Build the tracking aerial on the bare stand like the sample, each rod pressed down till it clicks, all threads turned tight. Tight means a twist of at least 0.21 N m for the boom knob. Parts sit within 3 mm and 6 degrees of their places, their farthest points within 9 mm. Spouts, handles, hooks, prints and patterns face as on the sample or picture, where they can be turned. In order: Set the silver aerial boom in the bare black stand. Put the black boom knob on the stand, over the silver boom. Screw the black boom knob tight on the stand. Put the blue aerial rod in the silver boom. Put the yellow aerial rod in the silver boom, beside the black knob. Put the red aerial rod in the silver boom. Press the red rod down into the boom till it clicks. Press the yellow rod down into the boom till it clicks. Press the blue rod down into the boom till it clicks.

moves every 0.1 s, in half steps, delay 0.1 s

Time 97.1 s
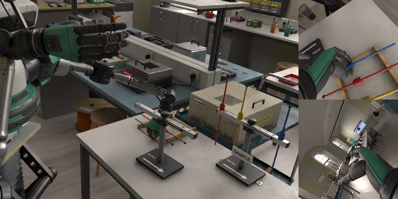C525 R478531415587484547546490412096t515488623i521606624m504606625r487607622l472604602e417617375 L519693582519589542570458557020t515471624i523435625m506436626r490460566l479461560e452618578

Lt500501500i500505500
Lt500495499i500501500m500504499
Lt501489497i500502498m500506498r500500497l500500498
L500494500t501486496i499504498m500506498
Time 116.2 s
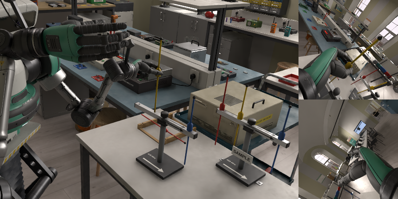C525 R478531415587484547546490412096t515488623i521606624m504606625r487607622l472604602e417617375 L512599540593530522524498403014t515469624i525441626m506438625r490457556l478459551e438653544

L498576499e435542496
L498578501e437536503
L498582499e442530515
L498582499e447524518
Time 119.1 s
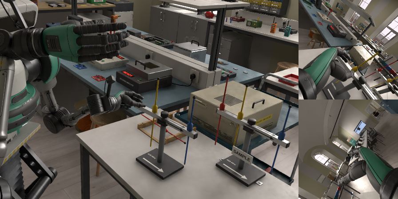C525 R478531415587484547546490412096t515488623i521606624m504606625r487607622l472604602e417617375 L495630536593530522524499403038t515480624i524426625m506426625r490458562l478460556e408665549

Lr500500502l500500502
Lr500500502
Lr500500502
Ll501500502
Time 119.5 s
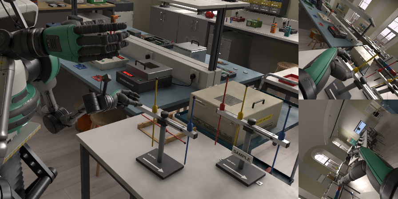C525 R478531415587484547546490412096t515488623i521606624m504606625r487607622l472604602e417617375 L494629535593530522524499403039t515480624i524426625m506426625r490459564l478460558e408665549

hold
Lr500501501
Ll500501501
Lr500501501 B497497506
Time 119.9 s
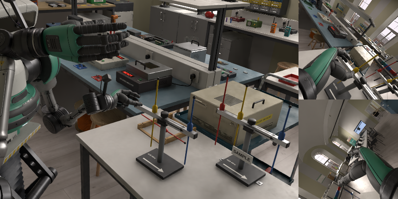C525 R478531415587484547546490412096t515488623i521606624m504606625r487607622l472604602e417617375 L494629535593529522524499403039t515480624i524426625m506426625r490459565l479461560e408665549

B489490518
B481482531
B476476539
B476476540
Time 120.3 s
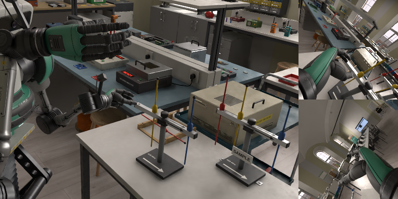C525 R476531419582484554553490416096t515488623i521606624m504606625r487607622l472604602e418617373 L482629540591530530532498405039t515480624i524426625m506426625r490460566l478461560e395665545

B480480534
B488488521
hold
hold
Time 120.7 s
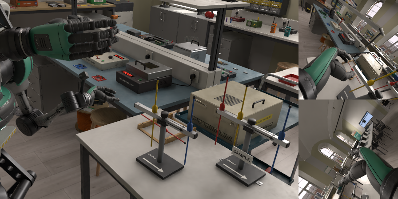C525 R472531419579484560559490420096t515488623i521606624m504606625r487607622l472604602e419617371 L470629540589529536538499407039t515480624i524426625m506426625r490460566l478461560e384665542

hold
hold
hold
hold
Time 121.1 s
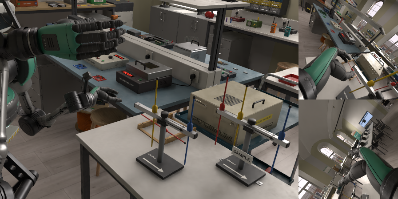C525 R473531420579484560559490420096t515488623i521606624m504606625r487607622l472604602e419617372 L471629542589529536538499407039t515480624i524426625m506426625r490460566l478461560e384665542

hold
hold
hold
hold
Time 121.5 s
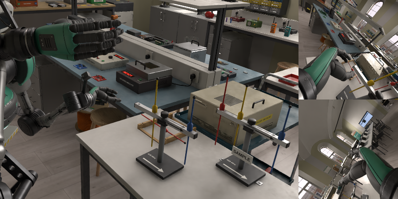C525 R473531420579484560559490420096t515488623i521606624m504606625r487607622l472604602e419617372 L471629541589530536538499407039t515480624i524426625m506426625r490460566l478461560e384665542

hold
L503468511
L510442530502500501500
L521452560507504506500e512498501
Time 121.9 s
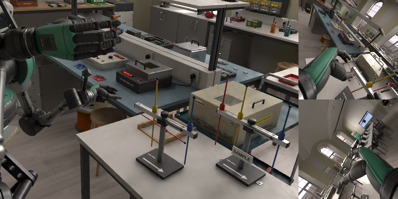C525 R473531420579484560559490420096t515488623i521606624m504606625r487607622l472604602e419617372 L472623544589530536538499407039t515480624i524426625m506426625r490460566l478461560e388665542

L528482587515508514500e485498523
L529516597519512520500e464496554
L527540597523514521500e449490571
L525560590523514521500e440486573
